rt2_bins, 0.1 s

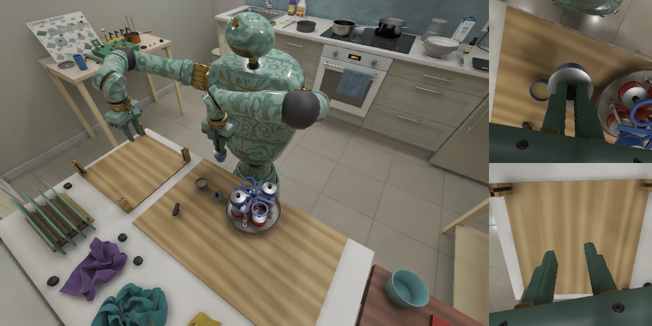R 433 -317 238, 0 0 -100, 100 8 0, 32. L 308 -27 190, 1 -1 -100, 0 100 -1, 11. Base. Camera 808 335 773, -60 -31 -74, -46 89 0

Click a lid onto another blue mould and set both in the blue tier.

0 128 128 128 128 128 128 181 134 145 136 128 128 128 255 128 128 128
